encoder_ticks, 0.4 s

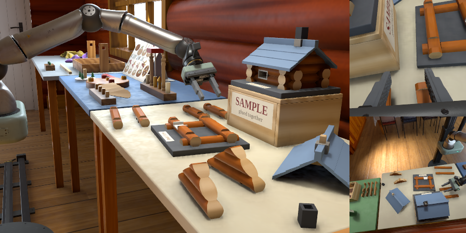R joints -5 61 -38 61 -22 51 -83, 704 -327 90, 4 -78 -63, -99 5 -12, 52. Torso joints 387. Base. Camera 119 -1352 317, 39 88 -25, 91 -41 1
1997,2743,1619,2744,1798,2626,1098,52,387,0,0,2048

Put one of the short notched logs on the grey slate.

1993,2829,1645,2565,1814,2716,1126,52,387,0,0,2048
